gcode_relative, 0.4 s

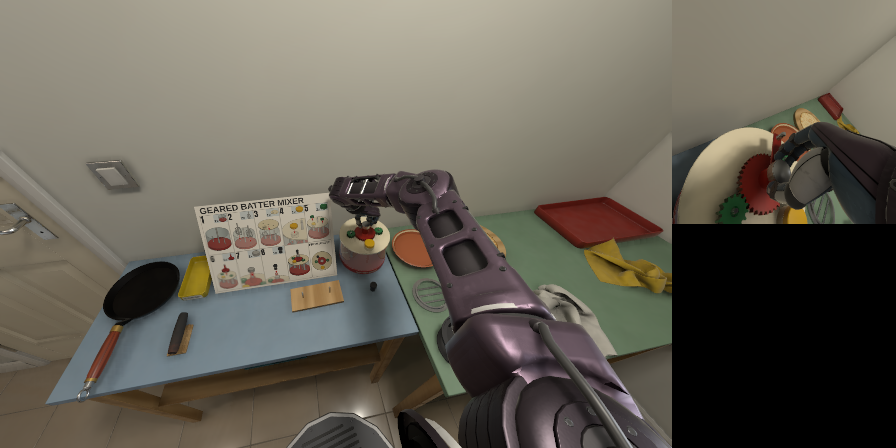R 607 -317 175, 0 -1 -100, 12 -99 1, 24, tips 12 21 104, 21 57 106, 4 59 105, -8 36 47, -18 35 43. Base. Head -21 44. Camera 131 -29 707, 67 -26 -70, -36 -93 0

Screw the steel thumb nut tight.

G91 G1 X-1.3 Y-0.4 Z-0.6 A0.2 B0.1 C46.6 S31.8
M100 (thumb) 1.0 -1.4 1.0
M100 (index) -0.4 3.9 0.2
M100 (middle) 0.9 1.8 0.2
M100 (ring) 0.1 -2.1 5.2
M100 (little) 0.2 -1.7 3.8
